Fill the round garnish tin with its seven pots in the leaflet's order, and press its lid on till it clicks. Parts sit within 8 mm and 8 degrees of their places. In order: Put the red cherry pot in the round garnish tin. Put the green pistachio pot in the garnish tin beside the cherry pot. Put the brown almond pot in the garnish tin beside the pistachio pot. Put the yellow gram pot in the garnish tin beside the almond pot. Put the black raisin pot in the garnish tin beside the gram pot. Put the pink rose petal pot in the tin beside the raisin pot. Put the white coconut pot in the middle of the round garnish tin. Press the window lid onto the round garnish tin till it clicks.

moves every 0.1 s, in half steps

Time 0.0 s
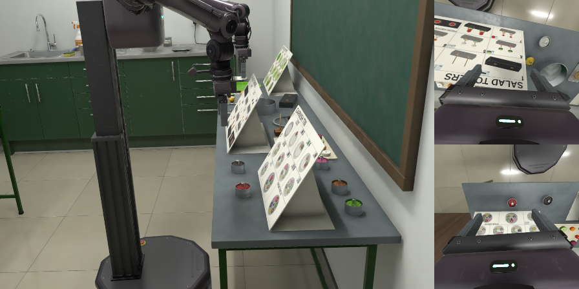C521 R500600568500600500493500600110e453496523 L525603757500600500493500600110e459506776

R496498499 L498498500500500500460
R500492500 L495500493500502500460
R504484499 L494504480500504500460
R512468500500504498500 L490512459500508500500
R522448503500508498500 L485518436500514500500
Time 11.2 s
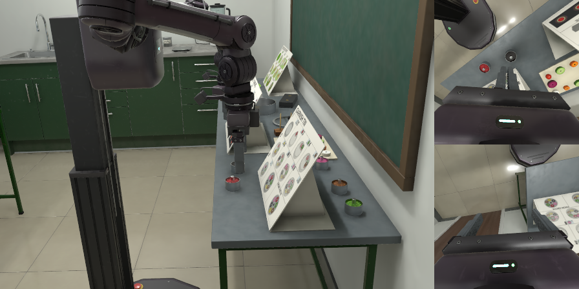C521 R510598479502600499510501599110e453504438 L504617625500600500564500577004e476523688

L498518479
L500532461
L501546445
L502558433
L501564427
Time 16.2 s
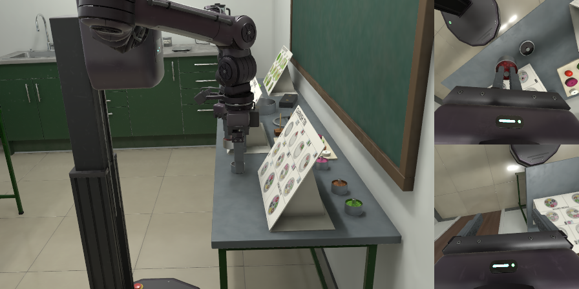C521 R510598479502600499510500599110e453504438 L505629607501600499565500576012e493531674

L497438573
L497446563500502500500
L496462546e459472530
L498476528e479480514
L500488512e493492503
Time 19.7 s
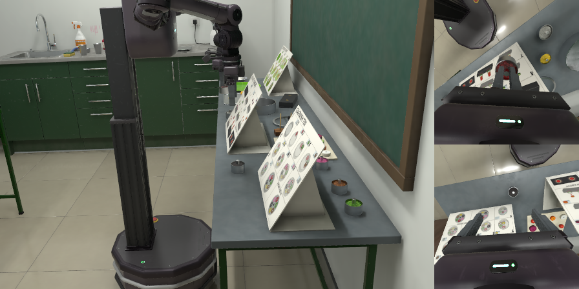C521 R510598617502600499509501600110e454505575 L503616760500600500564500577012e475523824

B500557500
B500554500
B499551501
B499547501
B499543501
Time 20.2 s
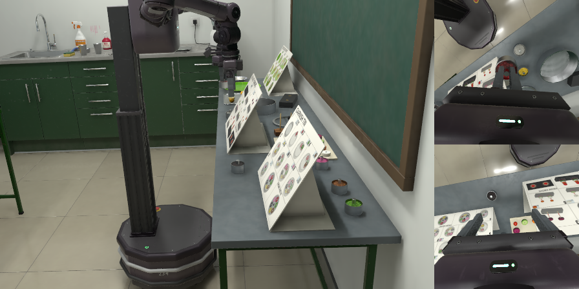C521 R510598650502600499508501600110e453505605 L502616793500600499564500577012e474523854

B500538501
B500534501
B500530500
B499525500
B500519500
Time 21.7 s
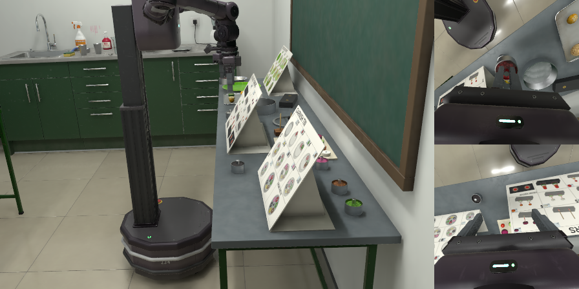C521 R510598670502600499508501600110e453505628 L503617813500600500564500577012e474523876

L544520513
L563528519
L579534525
L586536526
L588538527e541508468
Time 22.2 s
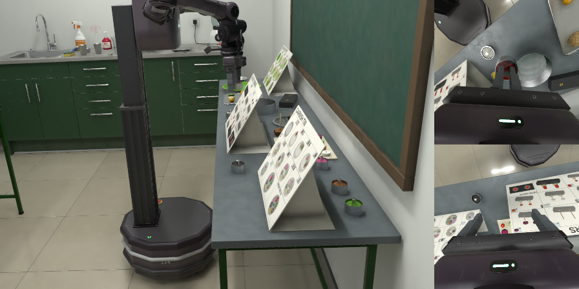C521 R510598670502600499508501600110e453504628 L524626819500600499564501577012e480526872

L588538529500502498500
L588538529
L586538526
L588538527
L588538529500500500500
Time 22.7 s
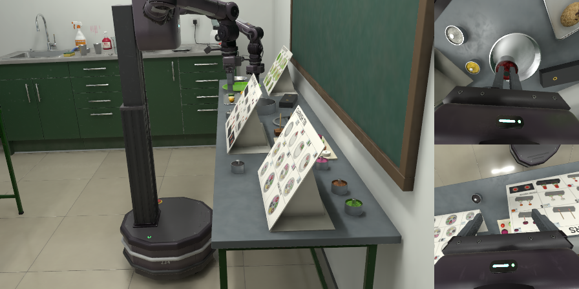C521 R510598670502600499508501600110e453505628 L549638827500600499565501576012e492531861

L580534527
L569530523
L550520516
L529510510
L511502506
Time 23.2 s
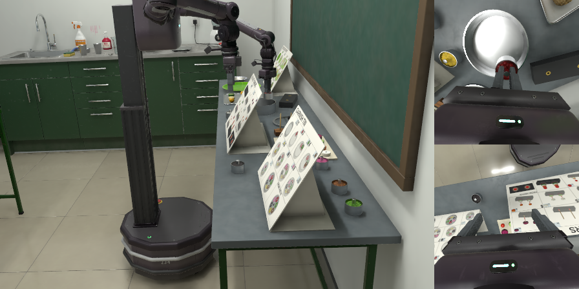C521 R510598670502600499508501600110e453505628 L564644831500600500565501576012e500537846

hold
hold
hold
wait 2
L496498499
hold
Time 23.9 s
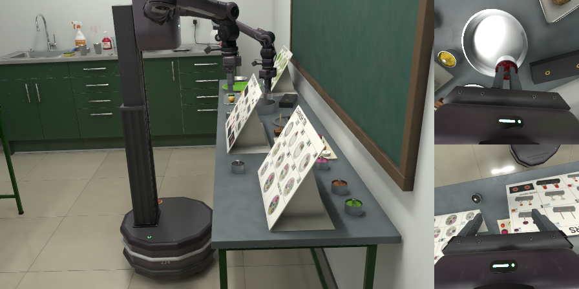C521 R510598670502600499508501600110e453505628 L564644831500600500565500576012e501537846

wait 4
L496498499
hold
hold
L496498501
hold
L498500500
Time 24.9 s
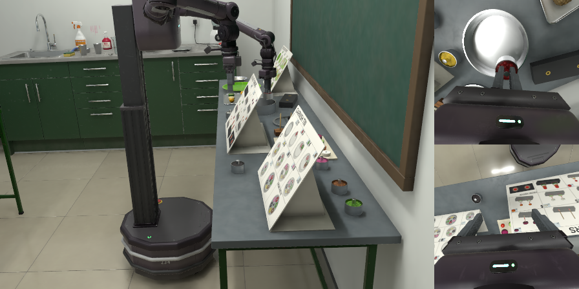C521 R510598670502600499508501600110e453505628 L564644831500600500565500576012e501537846

L501508496
L506518493
L506534493
L503548496502500498500
L500550500
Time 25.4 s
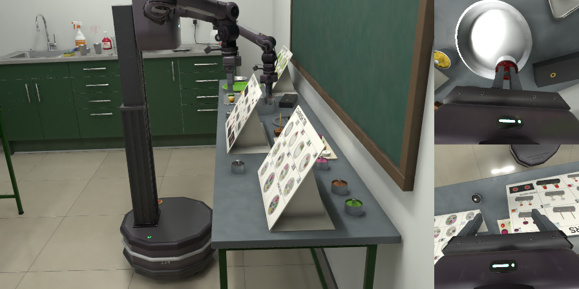C521 R510598670502600499508501600110e453505628 L566652830500600500565500576012e502543839

L502546500
L502536502e504534440
L500522500500500500514e503528447
L500508500e501518465
Le497508483
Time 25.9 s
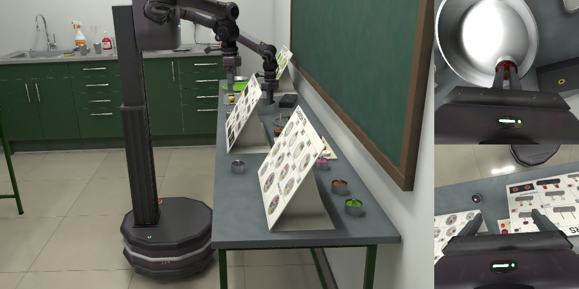C521 R510598670502600499508501600110e453505628 L567661830500600500565500576012e503551827

hold
hold
hold
L496494501
L494484501
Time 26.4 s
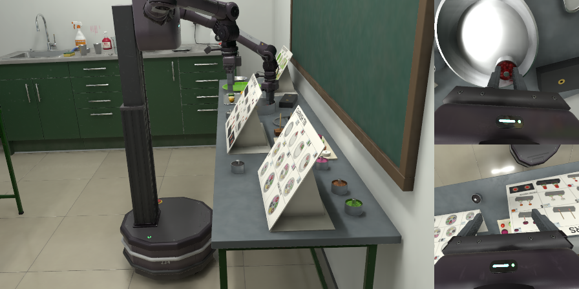C521 R510598670502600499508501600110e453505628 L567661830500600500565500576026e503551827

L494470501
L491446502
L488422500498502498500
L480406498
L473402494501502496503
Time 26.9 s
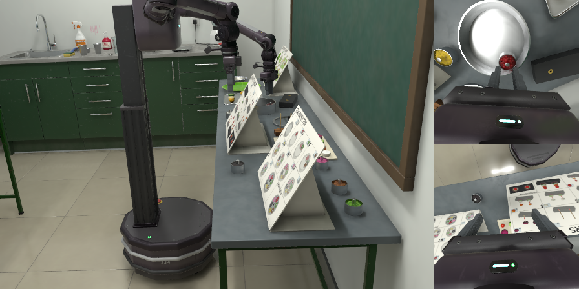C521 R510598670502600499508501600110e453505628 L565644830501600500565499576026e501537845

L469402490502504492500
L466402489500506488500e466446566
L466402489502508482500e456444564
L464404488503508478500
L464404488504508478500
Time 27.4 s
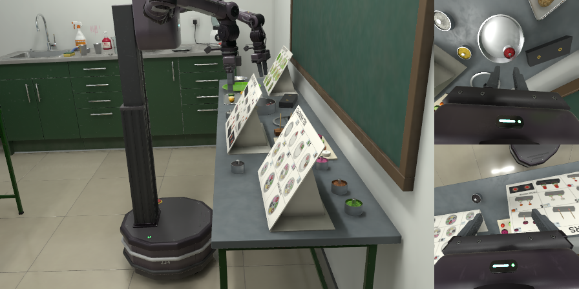C521 R510598670502600499508500600110e453504628 L557617827517599502568487572029e488522865

L461406492504508480500
L465412491504506482500
L467424491503506486500
L477446493502506492500
L486466497501502496500
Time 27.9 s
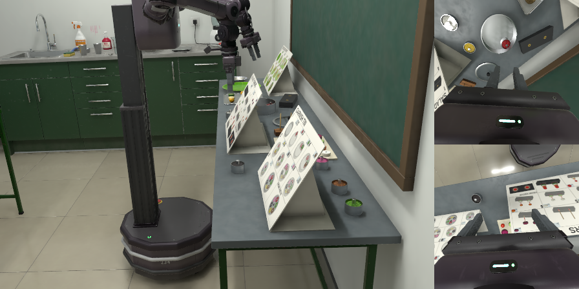C521 R509598670502600499508501600110e453504628 L549595825532595504569474567029e477516875

L492486498
L496496499
hold
hold
hold
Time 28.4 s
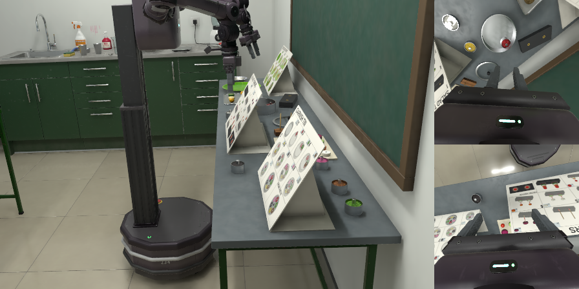C521 R510598670502600499508501600110e453504628 L548593824532595504569473567029e476515875

B502497498
B504492494
B507487490
B510482486
B514476482
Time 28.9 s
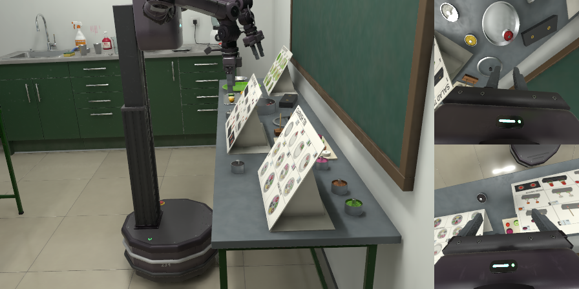C521 R510598660502600499512501599110e453504622 L554593814533595503571474565029e483515868

B516471479
B519466475
B521462472
B523458469
B524455466
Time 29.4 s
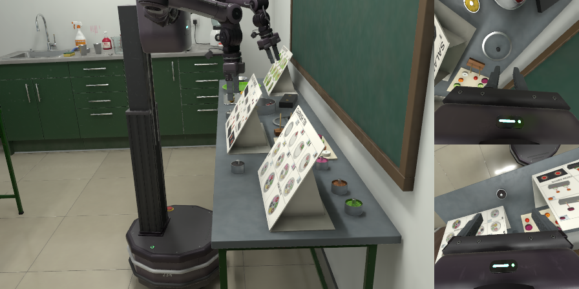C521 R511598630501600499522501597110e450504599 L571593777532595499578474557029e504515841

B526451463
B528448461
B529444459
B530442457
B532440455
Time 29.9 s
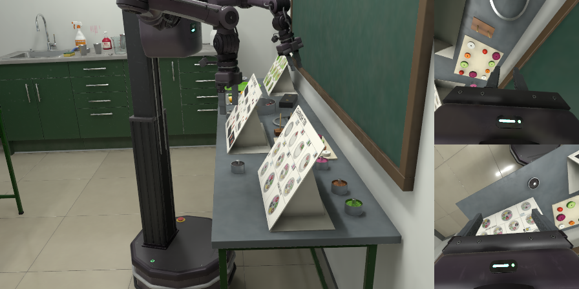C521 R505598586501600499538501593110e440504566 L588593722532595494586474543029e532515796

B533439454
B533438454
B532437454
L496498501500502498500 B532437453
B533438453
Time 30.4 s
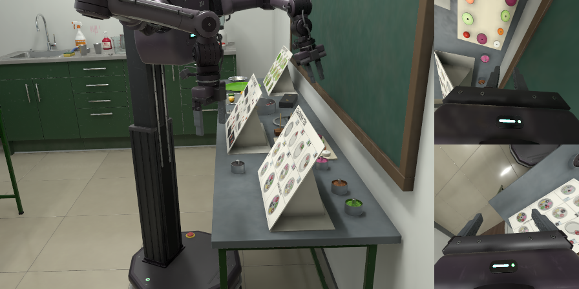C521 R492598542501600499552501585110e422504529 L596593662531594489592473528029e554515740

B533439454
B532440456
B530441457
B529444458
B529447460
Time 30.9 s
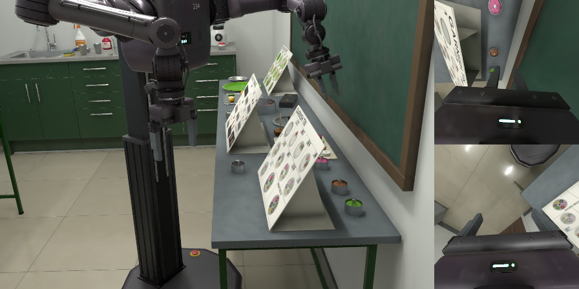C521 R468598494501600499567500574110e400504498 L592593593529594484596473510029e566515683

B527450463
B525453465
B523457467
B521461471
B519465474
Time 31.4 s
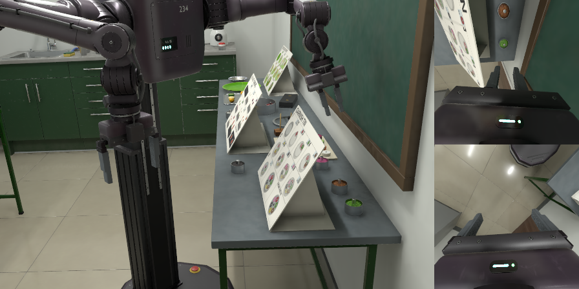C521 R447598465501600499576500565110e379504477 L583593547526594480596473498029e568515638

B517470478
B514475481
B511481485
B508486489
B505491493
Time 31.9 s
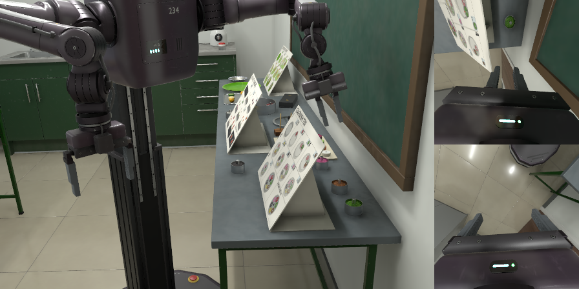C521 R435598453501600499580500560110e367504468 L576593526525594479596473492029e567515615

B503496497
hold
hold
hold
hold
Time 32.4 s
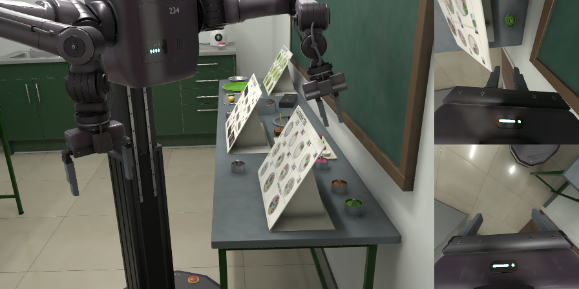C521 R435598452500600498580501560110e367504467 L577593526525594478596473492029e567515613

hold
L505508503502500502500
L516522510503500505500
L531544519506500509500
L544562525512500513500
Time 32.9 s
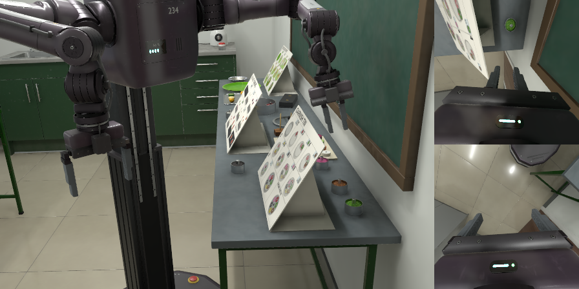C521 R435598452501600498580501560110e367504467 L582601528520596482597479491029e567517613

L550576527511498515500
L550584527511496515500
L547590528510496512500
L541592527508496510500e502528462
L533594529509496508500e498528459
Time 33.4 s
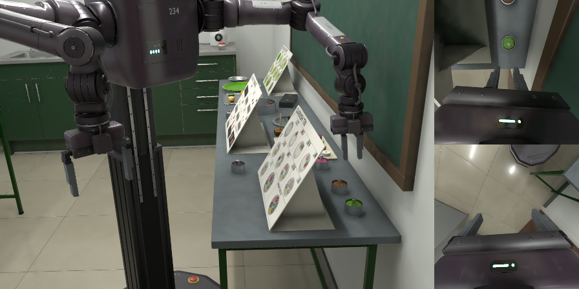C521 R435598452500600498580501560110e366504467 L595626535508599493599492493029e568524605

L525594528509498508500
L517592524508500510500
L512582521507502508500
L509556516503502505500
L503534513504502503500
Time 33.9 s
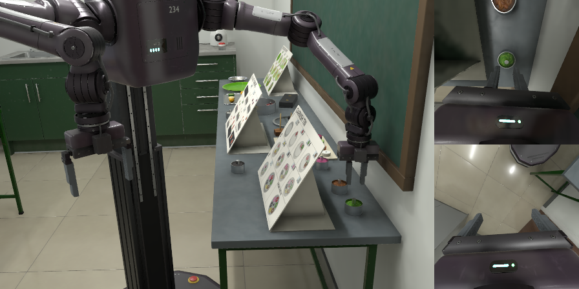C521 R435598452500600498580501560110e367503467 L599646540500600499600500492029e566535594

L499514506
hold
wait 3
L500498502
L500498502
L500498502
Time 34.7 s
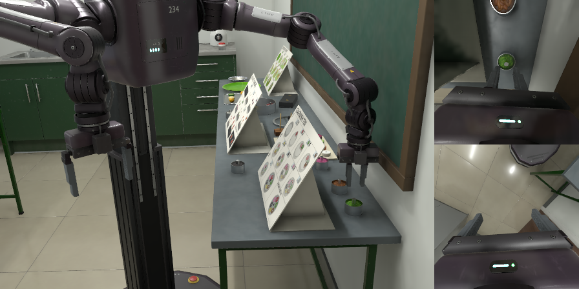C521 R435598452501600498580501560110e367503467 L599648541500600500600500491029e566536593

hold
L500498502
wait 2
L498510502
L496526499
L496544499
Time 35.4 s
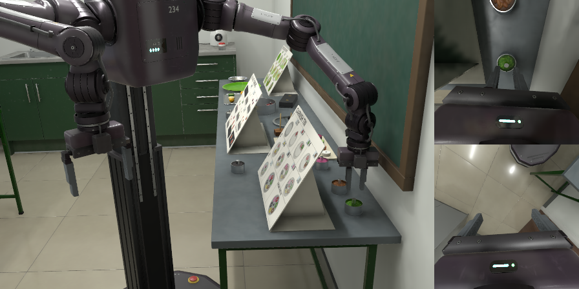C521 R435598452501600498580501560110e367503467 L599653541500600500600500491029e565538591

L498554502
L498548502
L498532502498500500500
L497514504
hold
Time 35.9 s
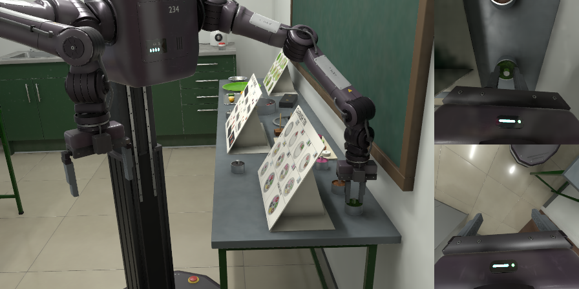C521 R435598452501600498580501560110e367503467 L599662540500600500600500491029e562545586

hold
L500498502500500500478
hold
L498498502
hold
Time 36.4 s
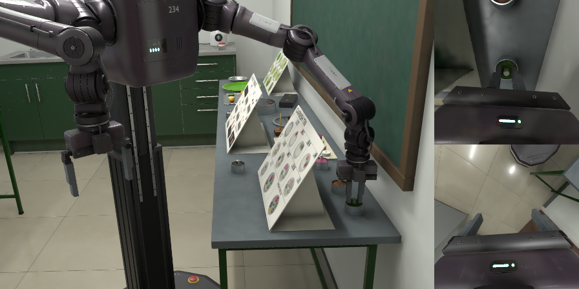C521 R435598452501600498580501560110e367503467 L599662540500600500600500491015e562545586

hold
hold
L498496502
L498486502
L500470502
L500444502
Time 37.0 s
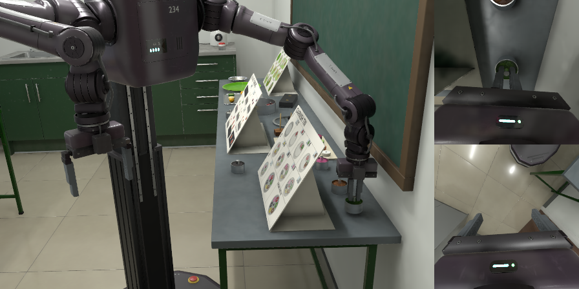C521 R435598452501600498580501560110e367503467 L599659540500600500600500491012e563543588

L497422505e523450527
L494410519500502500500
L486408536
L483412552500502502500
L480420565
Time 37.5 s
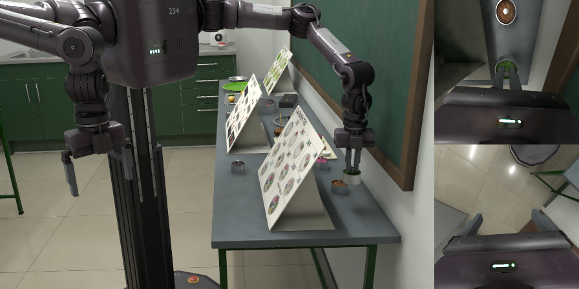C521 R435598452501600498580501560110e366504467 L598638545500600499599500490012e568529605

L479428573
L478434577500498500500
L480444576502494500500
L480454567502494500500
L486466548500496500500
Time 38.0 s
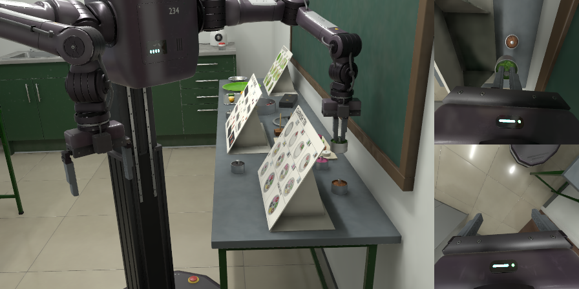C521 R435598452501600498580501560110e367504467 L592620566500600500600500492012e563522630

L490480529
L495492513
hold
L498498502
hold
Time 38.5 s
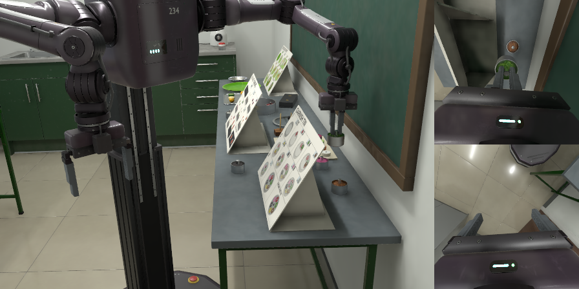C521 R435598452500600498580501560110e367504467 L591616571500600500600500493012e561521634

hold
B498504504
B495511512
B491519521
B488526529
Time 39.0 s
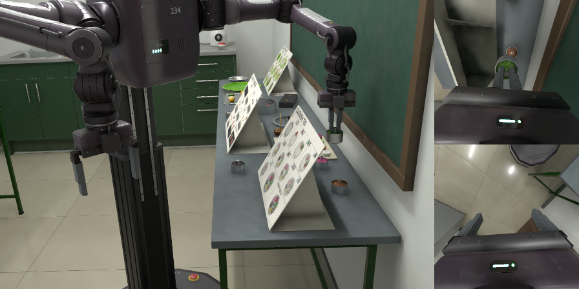C521 R441599456501600499578500562110e372504469 L592616580500600500600500497012e560521643

B485533536
B481539543
B478545549
B476549554
B474552559
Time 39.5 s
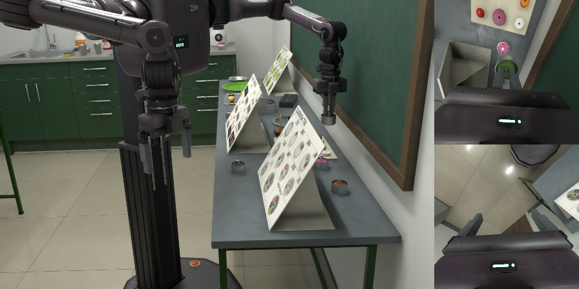C521 R471598482501600499566500575110e400504483 L598616631500600500599500514012e555521687

B471555563
B470557565
B470559567
B470559567
B470559566
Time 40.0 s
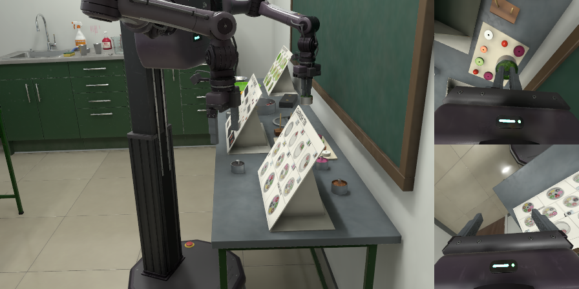C521 R505598529501600499545501589110e436504510 L590616705500600499592500539012e534521747

B470557565
B472555562
B474552558
B476548554
B478542548
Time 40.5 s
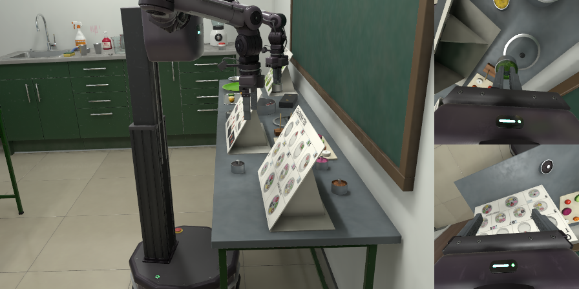C521 R524598578501600499523501597110e462504544 L566616769500600499580500559012e502521797

B482537542
B485531534
B489524527
B492517519
B496510511
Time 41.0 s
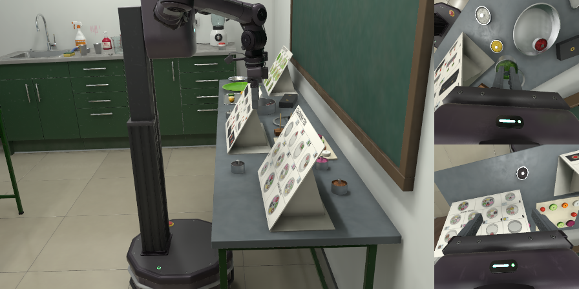C521 R529598605502600499510501599110e472504563 L547616799501600499572500569012e481521820

hold
hold
hold
hold
L495498503500498500500
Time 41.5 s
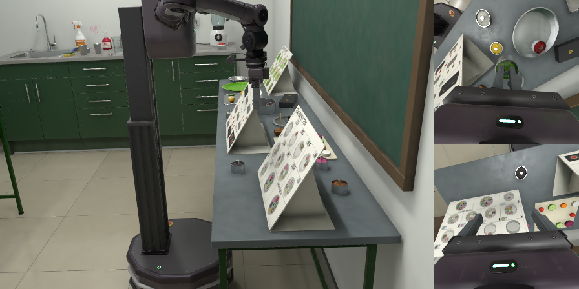C521 R530598605501600499510500600110e473504564 L547616800500600500572500569012e480521820

hold
hold
hold
hold
hold
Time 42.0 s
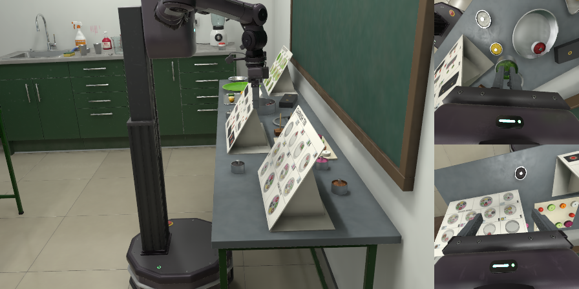C521 R530598606502600499510501600110e473504564 L546616800500600500572500570012e480521821

L501506506
L503520517500498500500
L508538532500496500500
L515556544500494500500
L520568553500494500500
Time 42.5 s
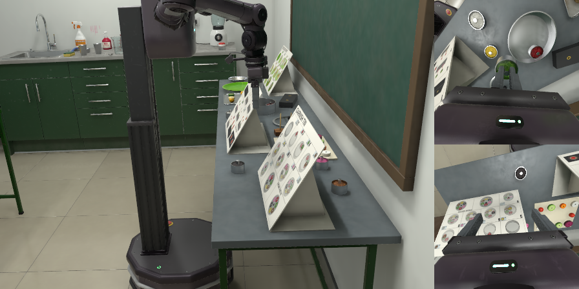C521 R530598605502600499510501600110e473504564 L549625807500600500570501572012e483523819

L521572557500494498500
L519568557502492498500
L516560550502494498500
L511542535500496498500
L506522520
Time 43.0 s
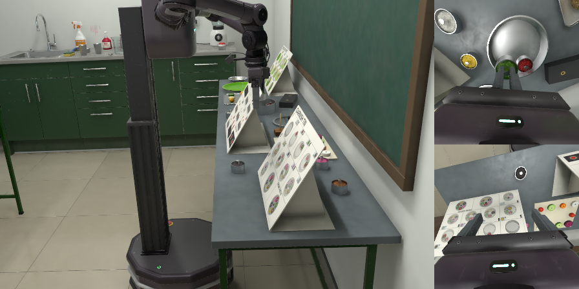C521 R530598606502600499510501600110e473504564 L554643821500600500565500576012e492530815

L500508508
L498500500
hold
hold
hold
hold
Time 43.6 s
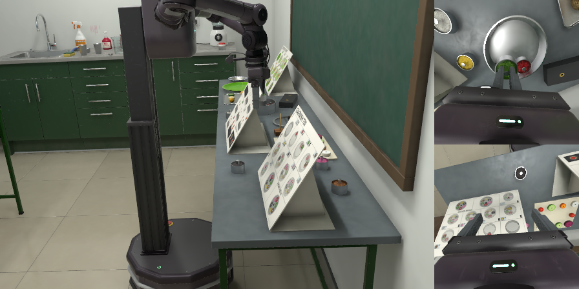C521 R530598605502600499510501600110e473504564 L554644822500600500565500576012e493531814

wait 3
L496498497
hold
L498498498
hold
hold
L503502495
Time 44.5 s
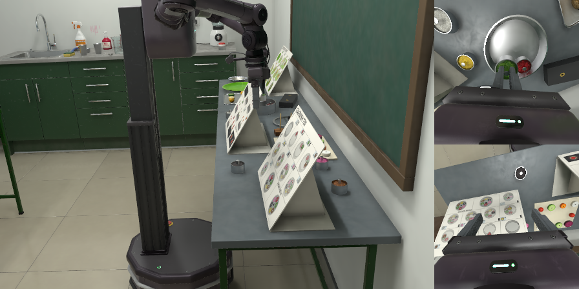C521 R530598606502600499510501600110e473504564 L554644822500600500565500576012e493531814

L508510489
L516522483
L518532481
L511540488
L503542495e530522476
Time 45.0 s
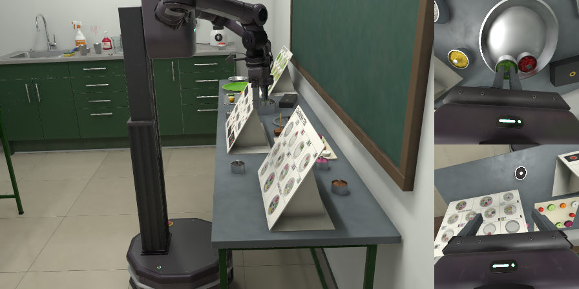C521 R530598605502600499510501600110e473504564 L559653818500600500565500576012e499536810

L500540498
L504534499500500500500
L502526498
L505516497500500500514
L503508496
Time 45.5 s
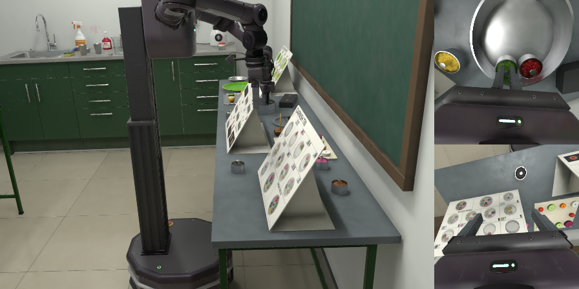C521 R530598605502600499510501600110e473504564 L560661818500600500565500576012e504542804

hold
hold
hold
L498498500
L498496500
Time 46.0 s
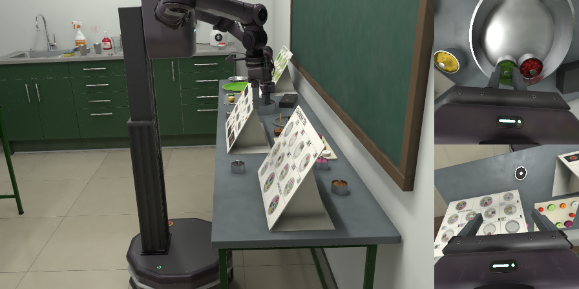C521 R530598605502600499510501600110e473504564 L560661818500600500565500576026e505542803

L498486500
L496472499
L498448498502500498500
L499428496503500496500
L501414486506500493500
